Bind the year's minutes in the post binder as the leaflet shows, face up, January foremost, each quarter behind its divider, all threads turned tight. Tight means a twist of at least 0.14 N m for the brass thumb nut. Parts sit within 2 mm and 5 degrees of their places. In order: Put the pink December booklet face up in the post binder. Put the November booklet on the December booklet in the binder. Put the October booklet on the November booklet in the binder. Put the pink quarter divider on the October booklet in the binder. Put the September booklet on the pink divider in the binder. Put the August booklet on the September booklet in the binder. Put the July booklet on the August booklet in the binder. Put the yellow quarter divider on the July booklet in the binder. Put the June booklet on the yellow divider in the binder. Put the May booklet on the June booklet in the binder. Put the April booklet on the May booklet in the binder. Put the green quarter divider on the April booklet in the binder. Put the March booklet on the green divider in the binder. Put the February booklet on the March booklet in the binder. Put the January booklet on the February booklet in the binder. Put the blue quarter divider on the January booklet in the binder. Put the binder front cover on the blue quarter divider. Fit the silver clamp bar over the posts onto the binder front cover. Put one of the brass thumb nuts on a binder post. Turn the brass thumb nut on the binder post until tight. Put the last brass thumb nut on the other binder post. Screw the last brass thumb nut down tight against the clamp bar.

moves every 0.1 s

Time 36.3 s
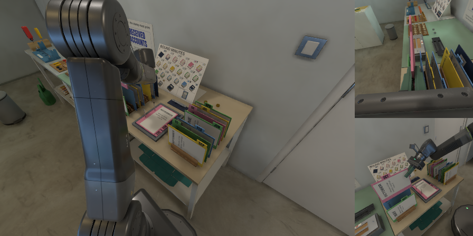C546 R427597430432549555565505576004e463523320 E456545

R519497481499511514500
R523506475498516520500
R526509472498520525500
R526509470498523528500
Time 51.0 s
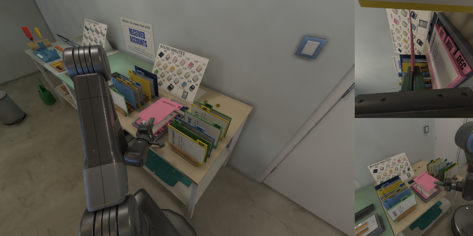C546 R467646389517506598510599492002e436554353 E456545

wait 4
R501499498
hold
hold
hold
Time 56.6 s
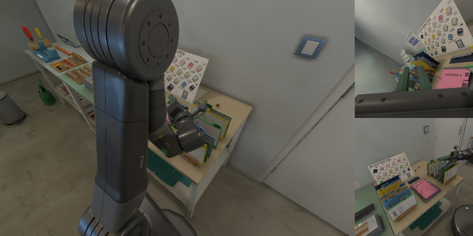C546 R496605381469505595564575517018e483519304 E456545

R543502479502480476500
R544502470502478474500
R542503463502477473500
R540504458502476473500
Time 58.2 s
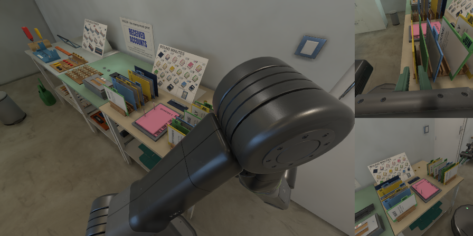C546 R532637332432549554563503577018e524532280 E456545

hold
hold
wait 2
R498500501
hold
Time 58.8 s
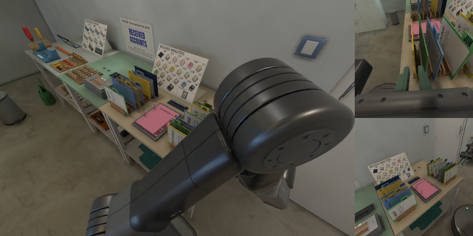C546 R532637332432550554563503577018e524533280 E456545

R498500501
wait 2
R498500501
R493503505
R487508510
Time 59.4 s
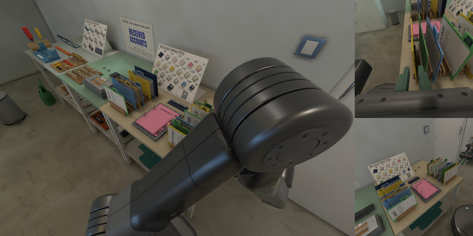C546 R531638333432550554563503577018e524533281 E456545

R481513514
R478515516
R480512514
R486509510500500499482
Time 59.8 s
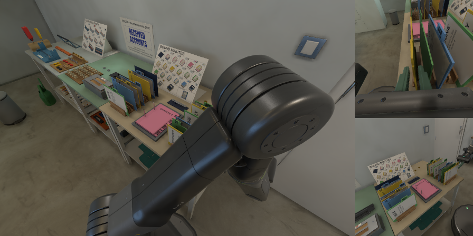C546 R523643339432550554563503577018e525534286 E456545

R493505505
R497501502500500500500
hold
R499498500
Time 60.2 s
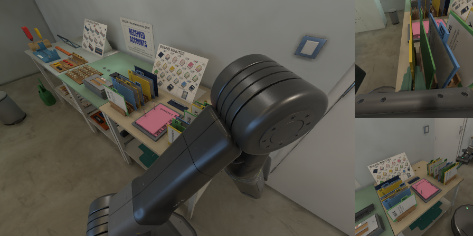C546 R522645341432550553563503577004e525535287 E456545

R499493500
R499485500
R499468501
R500450501
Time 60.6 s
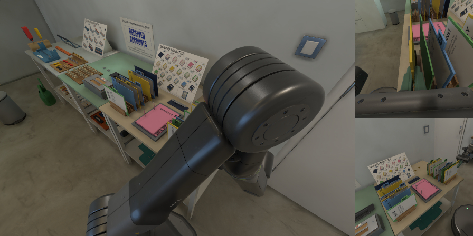C546 R522638341432550553563503577004e520531286 E456545

R500438501
R500433502
R500432502
R500435503
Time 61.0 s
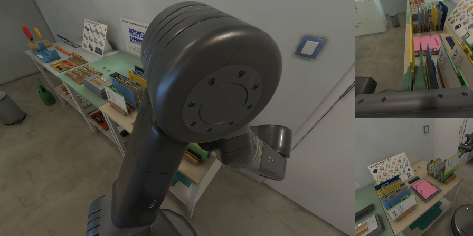C546 R522614341432551553563503577004e501519281 E456545

R501448508500502503500
R501464515500504505500
R500483527500508510500
R497498537500512515500
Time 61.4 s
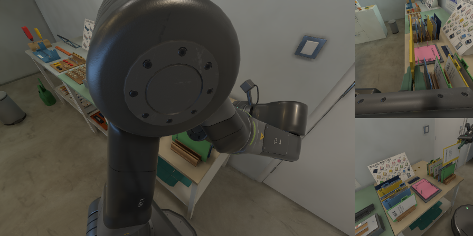C546 R523595348432546557567509573004e495517281 E456545

R490507544499517521500
R483510548498522526500
R476510550498525530500
R471509550497526531500
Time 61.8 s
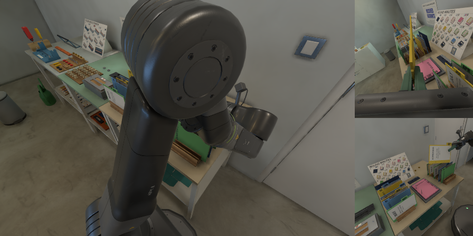C546 R517598368439524575578537551004e498520290 E456545

R464508545497526531500
R458506538497526531500
R456504529497524528500
R456503523497521525500
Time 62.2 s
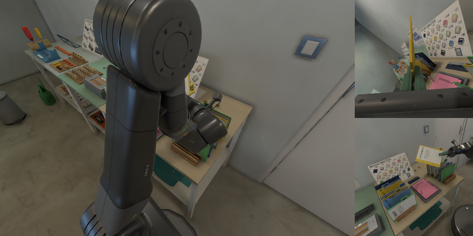C546 R502600384464505593567571522004e487519301 E456545

R458503518497519523500
R459504515498518521500
R460507511498518521500
R461514509498518521500
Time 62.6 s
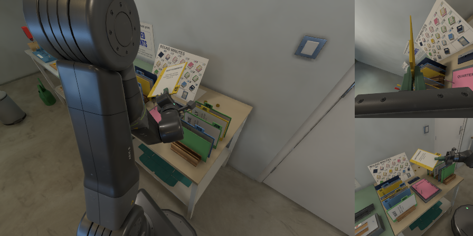C546 R485602391490501600543590504004e468517306 E456545

R463523505498517521500
R467533501498515520500
R473541497498513516500
R480546493498510511500
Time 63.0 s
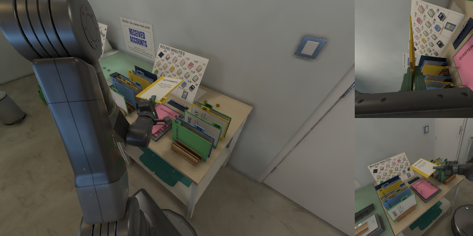C546 R471615392512504599516599494004e451522318 E456545

R487549492499506507500
R493550493
R497548496
R500542498
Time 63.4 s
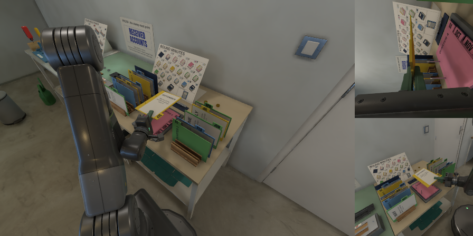C546 R467636390517506598509599492004e439542343 E456545

R500532499
R500519499
R500508498
hold
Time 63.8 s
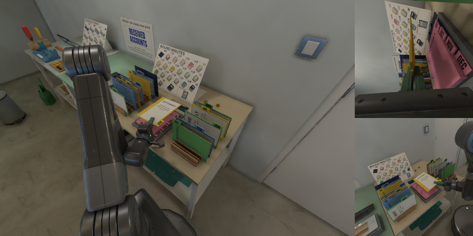C546 R467646390517506598509599492004e436554353 E456545

hold
R500499499
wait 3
R501499498
hold
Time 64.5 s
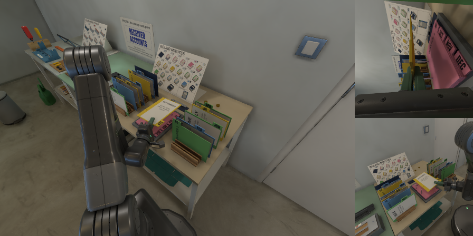C546 R468646389517506598509599492004e436554353 E456545

hold
hold
R498499500
R496499502
R493499505
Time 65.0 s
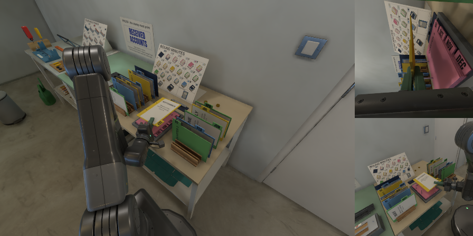C546 R467646390517506598509599492004e436554353 E456545

R491498507501499500500
R491498508
R492500507
R495501504
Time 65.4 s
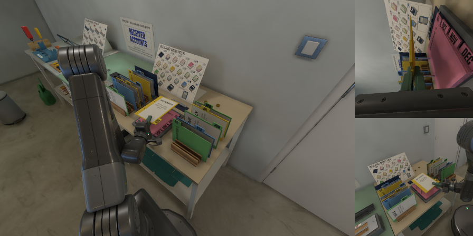C546 R463646394516506598509599492004e433553351 E456545

R498503501
R500504499
R500504499
R500504499
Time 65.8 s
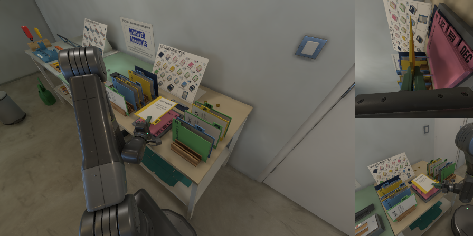C546 R463648394516506599509599493004e433555353 E456545

R500505499
hold
R500501498
hold
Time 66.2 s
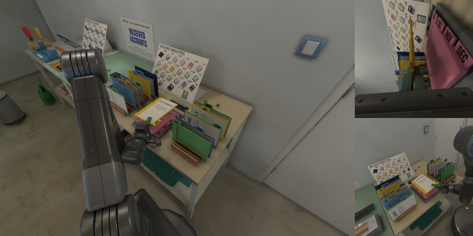C546 R463649394516506598509599493004e432557354 E456545

R500500499
hold
hold
R500502499
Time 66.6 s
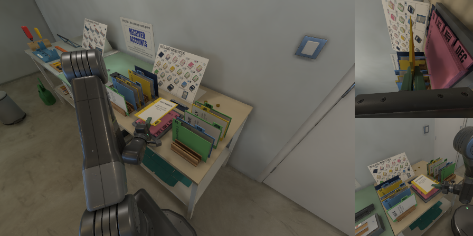C546 R463650394516506598509599492004e432557354 E456545

R500506498
R500512499
R500514499
R500513499
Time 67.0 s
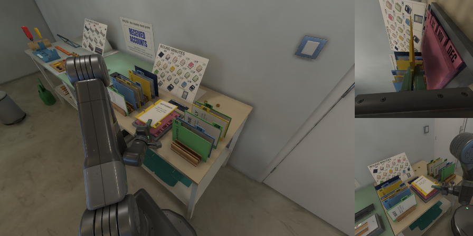C546 R463655394516506598509599492004e431563358 E456545

R500509498500500500534
hold
R500501499
hold
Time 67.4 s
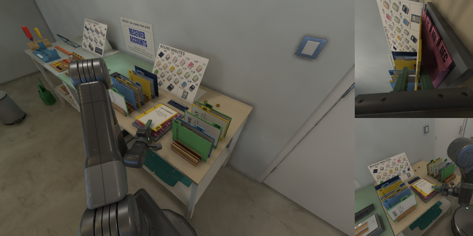C546 R463657394516506598509599492034e430566359 E456545

hold
hold
R501498498
R501498494
R502498488
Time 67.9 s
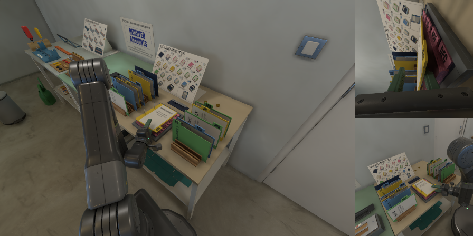C546 R463657393516506598509599492038e430566359 E456545

R504499479
R507498471
R508497467
R507495467
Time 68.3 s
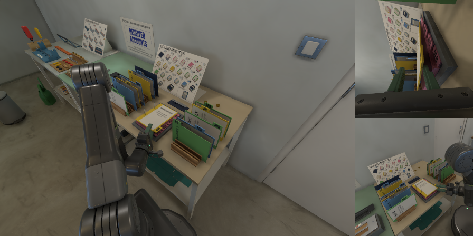C546 R465657383516506598509599492038e428571362 E456545

R505486475
R502475485501499499481
R498463495501496496500
R493456502501493492500
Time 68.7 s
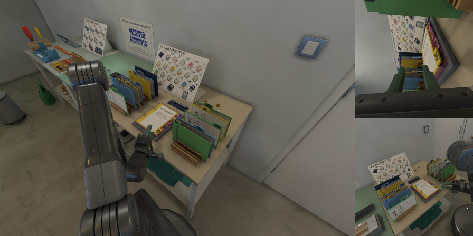C546 R466649376515506599511599492038e429565358 E456545

R486451511502489486500
R479452519502484480500
R473459528502479475500
R471469536503476472500
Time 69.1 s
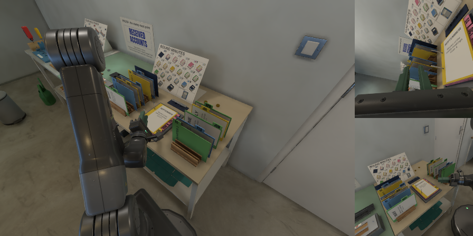C546 R458628384493502600539592501019e442537339 E456545

R472483543503474470500
R474494547503473469500
R476500549503473468500
R478502549503473468500
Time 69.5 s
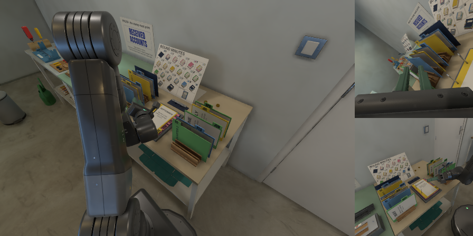C546 R446624404459508591570566526019e456530332 E456545

R479504548503473468500
R482505546503474469500
R489508541503475470500
R497511536503476471500
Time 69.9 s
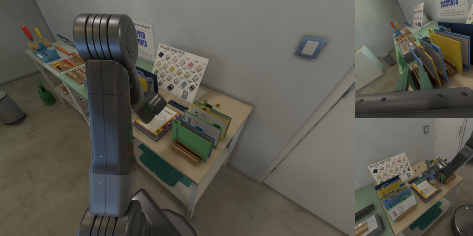C546 R439626423436529571577530557019e464532334 E456545

R505516529502479474500
R511519522501483479500
R512521515501489486500
R510520510501494492500
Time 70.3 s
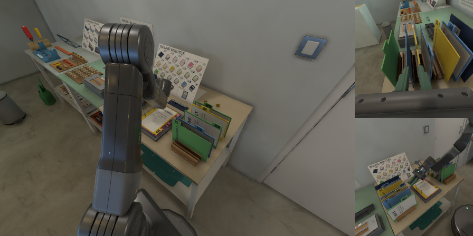C546 R442633433432548555565506576019e471538341 E456545

R506514505500497496500
R503508502
hold
R500501499
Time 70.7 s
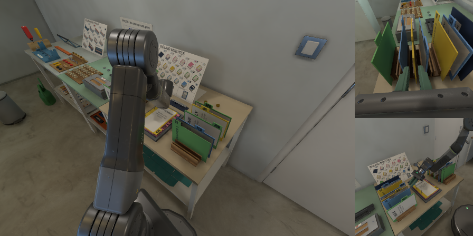C546 R444637435432550553563503577019e473541343 E456545

hold
hold
R494503503
R488508508
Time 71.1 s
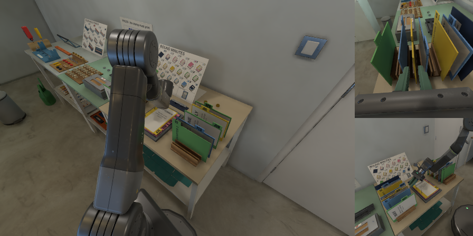C546 R444638435432550553563504577019e472542344 E456545

R481513514
R479514516
R482512513
R487508509501500500482
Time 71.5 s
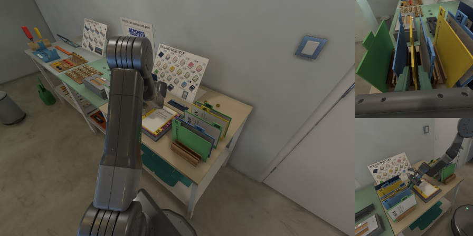C546 R435644442432551553563504577019e468547350 E456545

R494503504
R498500500
hold
hold
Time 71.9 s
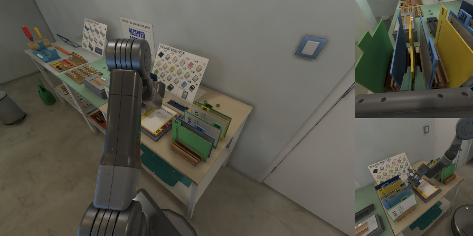C546 R434645443432550554563503577004e467549351 E456545

hold
R500498499
R500494499
R500486499
R501468499
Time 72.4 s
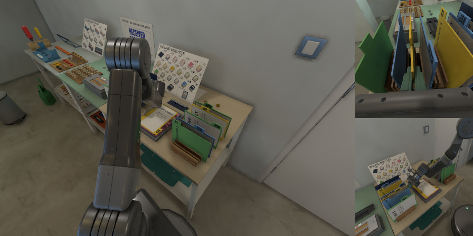C546 R434643443432550554563503577004e467547350 E456545

R501450500
R502439500
R502435500
R502433500
